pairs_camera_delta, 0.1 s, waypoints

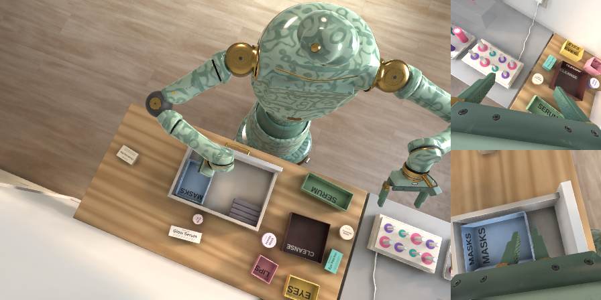R -100 49 1257, -43 7 90, 34 -91 24, 22. L 569 174 1023, -2 81 58, -100 -3 1, 110. Base. Camera 2094, -1 -25 -97

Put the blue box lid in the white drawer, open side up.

R: position x=-1 y=+10 z=+41 | L: position x=+0 y=+0 z=+0
